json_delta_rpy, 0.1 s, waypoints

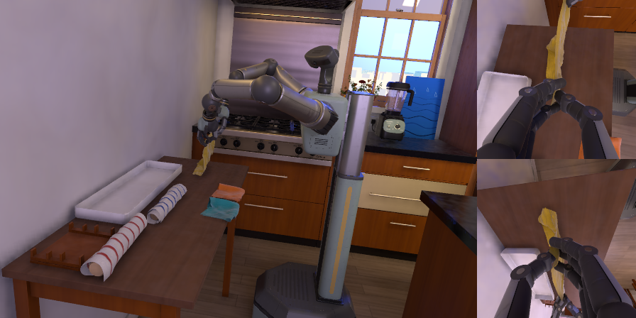R 574 -79 188, 14 24 -96, -99 4 -13, 0, tips 0 -7 146, 23 -2 144, 0 9 149, -23 1 145. L 574 131 188, 15 -53 -84, -99 -8 -13, 0, tips 0 5 144, 23 6 144, 0 -9 150, -23 2 144. Base. Camera 232 1675 545, 11 -96 -27, -99 -14 8

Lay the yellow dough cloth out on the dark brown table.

{"right": {"position": {"x": -39.9, "y": -0.6, "z": -29.9}, "rotation": {"roll": 0.2, "pitch": 0.1, "yaw": 0.0}, "thumb": {"thumb_x": 0.0, "thumb_y": 12.9, "thumb_z": -6.3}, "index": {"index_x": 0.0, "index_y": 0.5, "index_z": 0.5}, "middle": {"middle_x": 0.0, "middle_y": -12.8, "middle_z": -5.4}, "ring": {"ring_x": 0.0, "ring_y": -1.4, "ring_z": -1.0}}, "left": {"position": {"x": -39.2, "y": 0.4, "z": -29.7}, "rotation": {"roll": 0.5, "pitch": 0.5, "yaw": -0.3}, "thumb": {"thumb_x": 0.0, "thumb_y": -8.7, "thumb_z": -5.2}, "index": {"index_x": 0.0, "index_y": -0.4, "index_z": 0.0}, "middle": {"middle_x": 0.0, "middle_y": 13.3, "middle_z": -6.0}, "ring": {"ring_x": 0.0, "ring_y": 0.3, "ring_z": -0.2}}, "base": {"forward": -0.1, "left": 0.2, "turn_left": 0.0}}
